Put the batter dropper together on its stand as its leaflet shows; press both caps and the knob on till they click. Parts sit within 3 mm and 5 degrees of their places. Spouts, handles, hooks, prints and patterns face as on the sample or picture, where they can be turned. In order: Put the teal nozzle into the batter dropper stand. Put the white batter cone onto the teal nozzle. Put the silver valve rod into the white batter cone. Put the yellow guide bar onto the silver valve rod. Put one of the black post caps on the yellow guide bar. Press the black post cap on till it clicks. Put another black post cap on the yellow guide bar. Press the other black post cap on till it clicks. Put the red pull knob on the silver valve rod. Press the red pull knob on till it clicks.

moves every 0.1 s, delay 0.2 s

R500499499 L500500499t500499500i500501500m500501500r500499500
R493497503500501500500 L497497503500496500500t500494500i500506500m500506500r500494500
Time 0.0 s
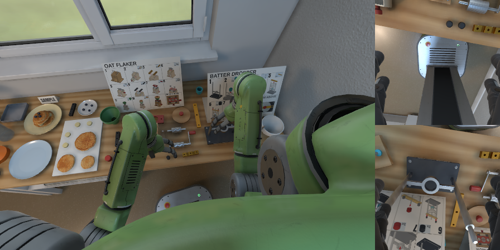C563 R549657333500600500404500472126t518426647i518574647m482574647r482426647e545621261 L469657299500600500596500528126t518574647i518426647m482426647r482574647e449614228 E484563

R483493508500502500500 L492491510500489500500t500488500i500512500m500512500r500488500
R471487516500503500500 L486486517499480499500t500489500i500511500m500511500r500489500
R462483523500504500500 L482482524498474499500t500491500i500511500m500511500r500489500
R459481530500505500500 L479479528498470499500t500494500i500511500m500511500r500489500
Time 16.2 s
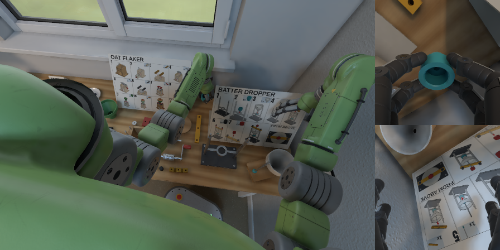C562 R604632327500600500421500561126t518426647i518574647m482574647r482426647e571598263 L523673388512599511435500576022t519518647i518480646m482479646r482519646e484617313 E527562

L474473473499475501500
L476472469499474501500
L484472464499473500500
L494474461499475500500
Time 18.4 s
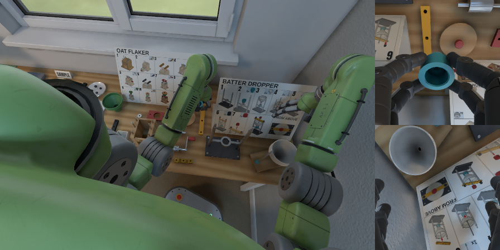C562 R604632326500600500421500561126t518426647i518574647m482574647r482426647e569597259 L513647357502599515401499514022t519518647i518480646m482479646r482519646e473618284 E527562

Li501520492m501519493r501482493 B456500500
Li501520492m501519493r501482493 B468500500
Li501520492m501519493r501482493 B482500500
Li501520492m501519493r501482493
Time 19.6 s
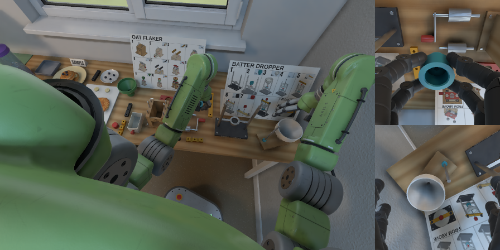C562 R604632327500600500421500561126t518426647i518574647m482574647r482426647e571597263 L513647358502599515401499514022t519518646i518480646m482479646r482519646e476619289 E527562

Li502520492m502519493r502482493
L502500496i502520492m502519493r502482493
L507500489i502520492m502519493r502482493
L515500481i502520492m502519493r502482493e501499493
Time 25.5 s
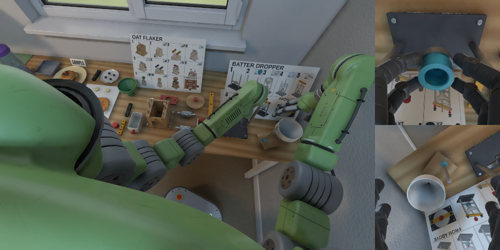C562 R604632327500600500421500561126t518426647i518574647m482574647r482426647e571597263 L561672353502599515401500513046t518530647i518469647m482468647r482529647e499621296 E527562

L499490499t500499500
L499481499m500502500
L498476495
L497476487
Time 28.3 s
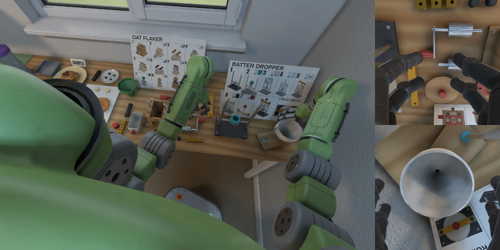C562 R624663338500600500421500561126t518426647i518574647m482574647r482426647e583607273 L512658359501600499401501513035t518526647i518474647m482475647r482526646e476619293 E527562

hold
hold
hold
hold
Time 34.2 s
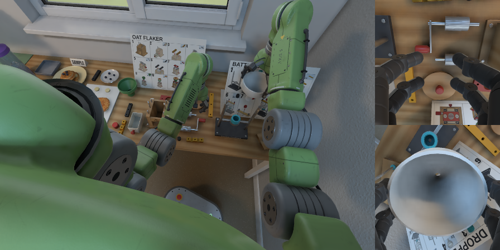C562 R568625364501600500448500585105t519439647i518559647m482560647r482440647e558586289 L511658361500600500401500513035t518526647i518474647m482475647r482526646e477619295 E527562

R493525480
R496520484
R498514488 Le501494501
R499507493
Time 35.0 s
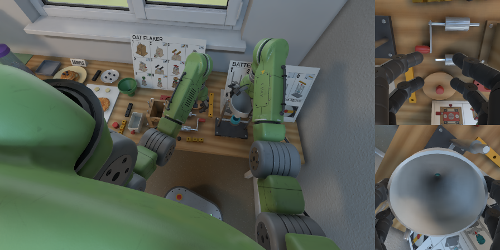C562 R562640354500600500449500586105t519439647i518559647m482560647r482440647e556599279 L511658361500600500401500513035t518526647i518474647m482475647r482526646e477618295 E527562

hold
R501499498
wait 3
R500500498
R499502498
R499504498499501500500
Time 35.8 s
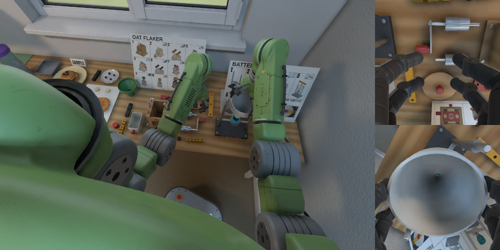C562 R562640353500600500449500586105t519439647i518559647m482560647r482440647e556599279 L511658361500600500401500513035t518526647i518474647m482475647r482526646e477618295 E527562

R499505498
R500505499
R500504499
R500504498
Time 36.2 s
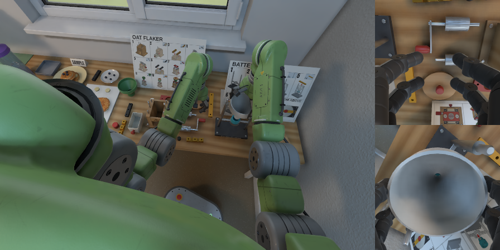C562 R562642353500600499450501587105t519439647i518559647m482560647r482440647e556600279 L511658361500600500401500513035t518526647i518474647m482475647r482526646e477618295 E527562

R500505498
R500505498
R500504499
R500505499
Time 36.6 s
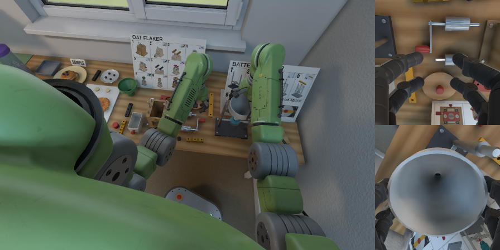C562 R562644353500600499450501587105t519439647i518559647m482560647r482440647e556602279 L511658361500600500401500513035t518526647i518474647m482475647r482526646e477618295 E527562

R500505499
R500504498
R500504498
R500505498
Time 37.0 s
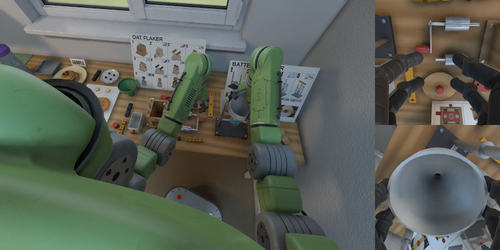C562 R562647353500600499450501587105t519439647i518559647m482560647r482440647e556603279 L511658361500600500401500513035t518526647i518474647m482475647r482526646e477618295 E527562

R500505499
R500503499
hold
hold
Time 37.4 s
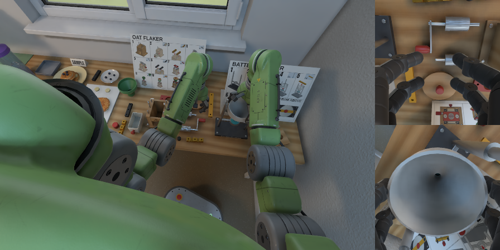C562 R562649353500600499450501587105t519439647i518559647m482560647r482440647e555604279 L511658361500600500401500513035t518526647i518474647m482475647r482526646e477618295 E527562

Rt500508501i500486501m500486501r500513501
Rt500503501i500495501m500495501r500504501
Rt500499500i500501500m500501500r500499500
Rt500499500i500501500m500501500r500499500
Rt500499500i500502500m500502500r500499500
Rt500498500i500502500m500502500r500498500
Rt500494500i500506500m500506500r500494500
Rt500493500i500508500m500507500r500492500
hold
Ri500503500m500503500
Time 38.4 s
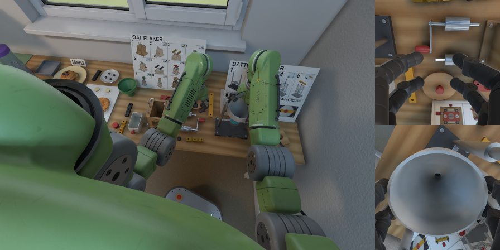C562 R562649353500600499450501587114t519434647i518564647m482565647r482436647e556604278 L511658361500600500401500513035t518526647i518474647m482475647r482526646e477618295 E527562

Ri500501500
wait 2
R500493499
R500485499
R500480499
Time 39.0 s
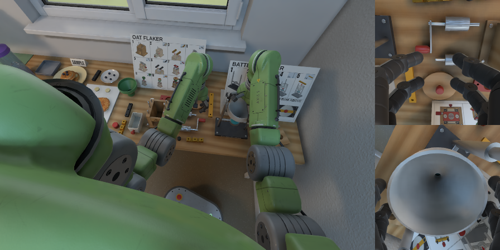C562 R562649353500600499450501587126t519429647i518571647m482571647r482429647e556604279 L511658361500600500401500513035t518526647i518474647m482475647r482526646e477618295 E527562

R500478498
R500481498
R500486499
R501492499
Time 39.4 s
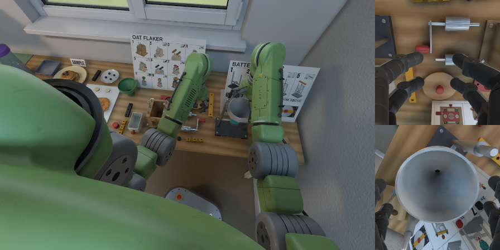C562 R562642353500600499450500587126t519429647i518571647m482571647r482429647e556600279 L511658361500600500401500513035t518526647i518474647m482475647r482526646e477618295 E527562

hold
hold
hold
R501498497500498500500t500506500i500495500m500495500r500504500
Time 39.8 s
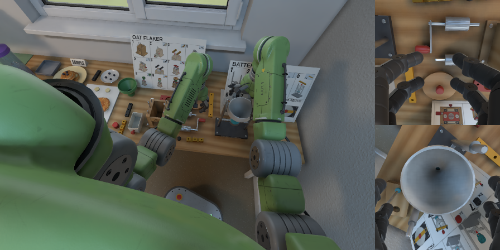C562 R562638353500600499450501587126t519429647i518571647m482571647r482429647e556598280 L511658361500600500401500513035t518526647i518474647m482475647r482526646e477618295 E527562

R503497495500497500500t500511500i500489500m500489500r500510500
R505497493501496499500t500511500i500489500m500489500r500510500
R507496492501494499500t500508499i500489499m500490499r500510499
R509494490501492499500t500505499i500489499m500490499r500510499
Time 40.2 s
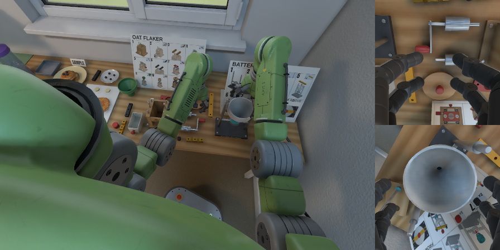C562 R563638352500600500446500584106t519439647i518561647m482561647r482439647e556598278 L511658361500600500401500513035t518526647i518474647m482475647r482526646e477618295 E527562

R510494487501491498500t500505500i500489500m500489500r500510500
R511494486501490498500t500506500i500487500m500488500r500512500
R512494486501490498500t500508500i500487500m500487500r500512500
R513495485502490498500t500508500i500488500m500488500r500511500
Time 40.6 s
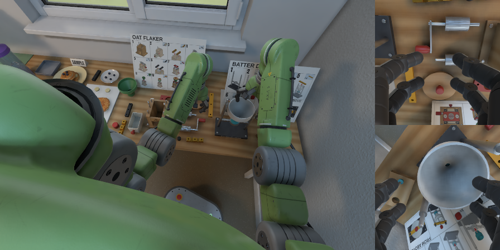C562 R568635347503600502436500576085t519446647i518547647m482548647r482451647e557598273 L511658361500600500401500513035t518526647i518474647m482475647r482526646e477618295 E527562

R513496485502489498500t500508500i500488500m500488500r500512500
R512498484501489498500t500508500i500488500m500488500r500512500
R513499485501490498500t500509500i500488500m500488500r500512500
R513501485502490499500t500511500i500488500m500488500r500512500
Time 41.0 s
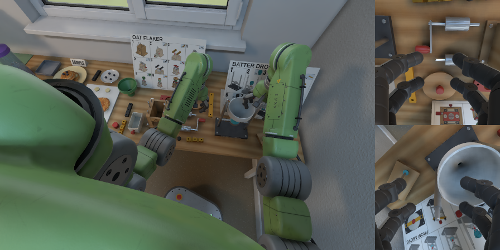C562 R573634342505600505425500566062t519456647i518534647m482535647r482464647e558598268 L511658361500600500401500513035t518526647i518474647m482475647r482526646e477618295 E527562

R513501485502489499500t500512500i500495500m500495500r500511500
R513503486502489499500t500512500i500495500m500495500r500506500
R514504487502490498500t500512500m500496500r500504500e503503486
R515505489502490498500t500502500i500495499m500495499r500505499
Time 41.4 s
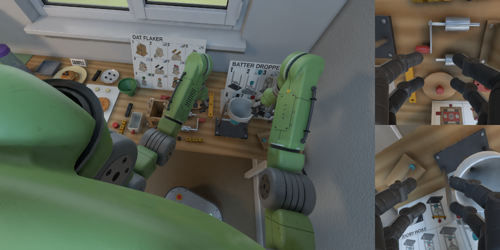C562 R578634336505599509415500553037t519469647i518523647m482524647r482477647e559601261 L511658361500600500401500513035t518526647i518474647m482475647r482526646e477618295 E527562

R516506491502489499500t500504498i500490497m500489497r500510497
R516507495502489499500t500501500i500500501m500499500r500501500
R517508497502490499500t500506499i500497499m500496499r500504499
R517507499502490499500t500500501i500505501m500505501r500495501
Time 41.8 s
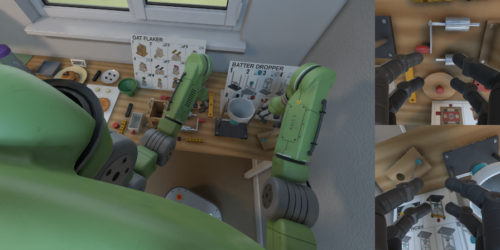C562 R586638332505599514407500537022t519478646i518515645m482515645r482485645e561604255 L511658361500600500401500513035t518526647i518474647m482475647r482526646e477618296 E527562

R516507501503490499500t500501501m500504501r500496501
R516507503503490499500
R516506504503490500500
R515506505502491500500
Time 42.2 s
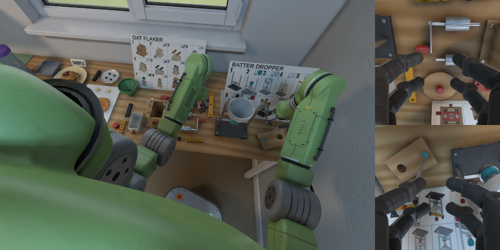C562 R594642333504598518403500522024t519479647i518520646m482520646r482481646e564606254 L511659361500600500401500513035t518526647i518474647m482475647r482526646e477618295 E527562

R513505505502494499500
R511505505501497499500
R510503504
R507502504
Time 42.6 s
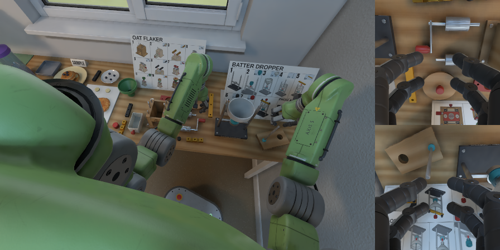C562 R600644336502598520401500513024t519480647i518520646m482520646r482480647e567607256 L511659361500600500401500513035t518526647i518474647m482475647r482526646e477618295 E527562

R505503503
R504501502
R503500501
hold
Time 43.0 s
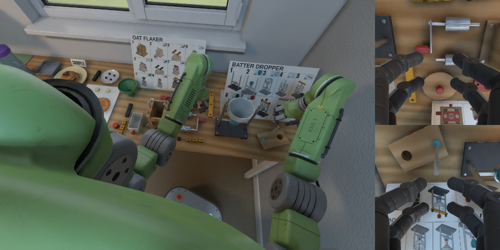C562 R602645338502598520401500513024t519480647i518520646m482520646r482480647e568606258 L511659361500600500401500513035t518526647i518474647m482475647r482526646e477618295 E527562

hold
hold
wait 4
R498509499
R498519499
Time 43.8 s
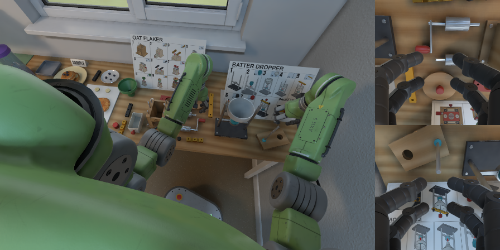C562 R603646338503598520401500513024t519480647i518520646m482520646r482480647e568606259 L511659361500600500401500513035t518526647i518474647m482475647r482526646e477618295 E527562

R498524498
R499526498
R499527499
R499526499
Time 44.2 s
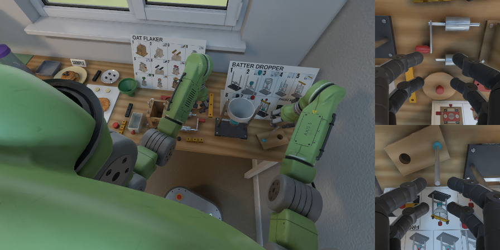C562 R602654338503598520401500513024t519480647i518520646m482520646r482480647e568610258 L511659361500600500401500513035t518526647i518474647m482475647r482526646e477618295 E527562

R499521499
R499515499
R500507499
hold
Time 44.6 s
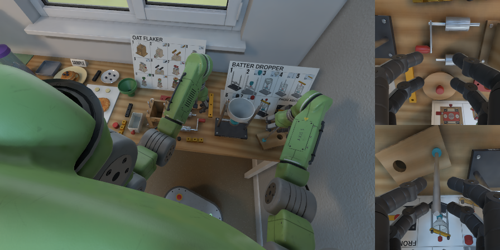C562 R602664338503598520401500513024t519480647i518520646m482520646r482480647e567614256 L511659361500600500401500513035t518526647i518474647m482475647r482526646e477618295 E527562

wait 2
Rt500506500i500496500m500496500r500505500
hold
Rt500506500i500496500m500495500r500505500
Rt500506500i500496500m500495500r500505500
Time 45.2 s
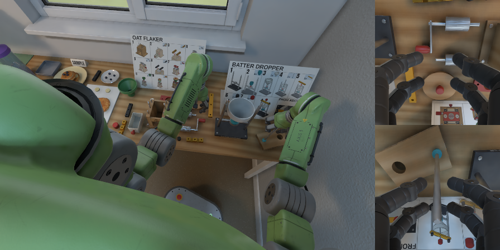C562 R602666338503598520401500513020t519483647i518518646m482518646r482483647e567615256 L511659361500600500401500513035t518526647i518474647m482475647r482526646e477618295 E527562

Rt500506500i500496500m500495500r500505500
Rt500506500i500496500m500495500r500505500
Rt500506500i500496500m500495500r500505500
Rt500501500i500501500m500495500r500505500
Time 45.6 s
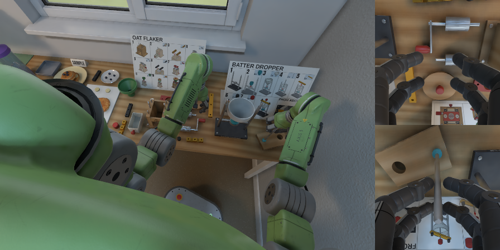C562 R602666338503598520401500513007t519491647i518514646m482513646r482488647e567615256 L511659361500600500401500513035t518526647i518474647m482475647r482526646e477618295 E527562

Rt500500499m500495500r500505500
Rm500495500r500504500
Rt500506498i500494498m500496498r500504498
Rt500509497i500490497m500493496r500508495
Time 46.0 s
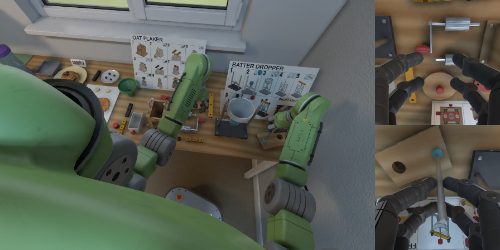C562 R602666338503598520401500513007t519492647i518515647m482508647r482493647e567615256 L511659361500600500401500513035t518526647i518474647m482475647r482526646e477618295 E527562

Ri500490497
hold
Rt500506498r500507497
hold
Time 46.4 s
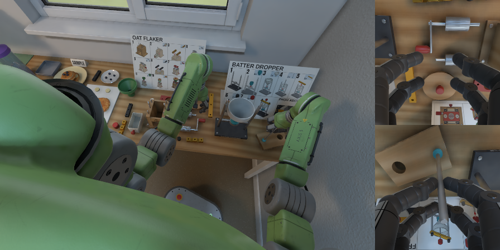C562 R602666338503598520401500513004t519494647i518514647m482507646r482495646e567615256 L511659361500600500401500513035t518526647i518474647m482475647r482526646e477618295 E527562

hold
R499491499
R499482499
R500476500
R499472501
R498464507
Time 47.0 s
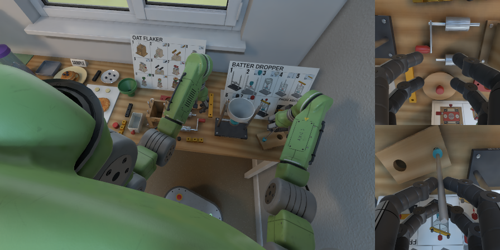C562 R602661338503598521401500513004t519494647i518514647m482507646r482494646e567613257 L511659361500600500401500513035t518526647i518474647m482475647r482526646e477618295 E527562

R497458514
R495456520
R493457523
R492459526
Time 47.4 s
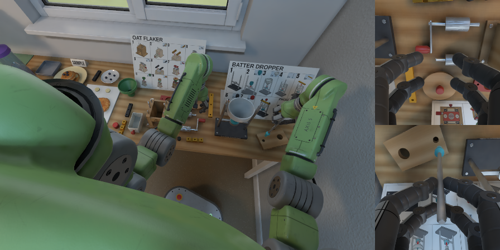C562 R601645342503598521401500513004t519494647i518514647m482507646r482494646e569604264 L511658361500600500401500513035t518526647i518474647m482475647r482526646e477618296 E527562

R489460528
R486461527
R483461526
R479462524
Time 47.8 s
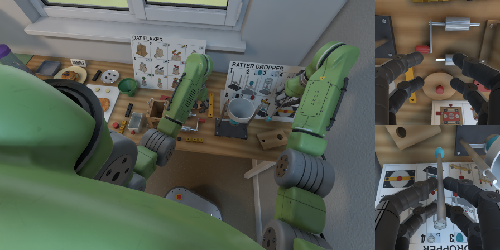C562 R597627354503598520401500513004t519494647i518514647m482507646r482494646e570592275 L511659361500600500401500513035t518526647i518474647m482475647r482526646e477618295 E527562

R475463520
R469466512
R463471505
R460482495
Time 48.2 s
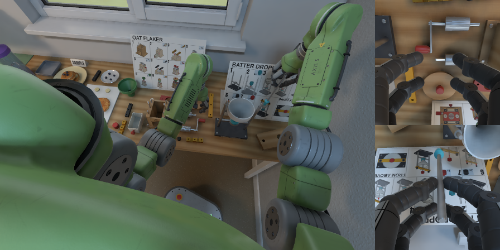C562 R588611364503598520401500513004t519494647i518514647m482507646r482494646e566580283 L511659361500600500401500513035t518526647i518474647m482475647r482526646e477618295 E527562

R461492488500500501500
R466502483500500501500
R473507482
R482508485
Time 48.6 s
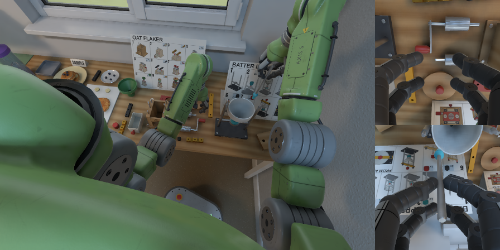C562 R571605362502598521401500513004t519494647i518514647m482507646r482494646e559580280 L511659361500600500401500513035t518526647i518474647m482475647r482526646e477618295 E527562

R489507490
R495504495
R499500498
hold
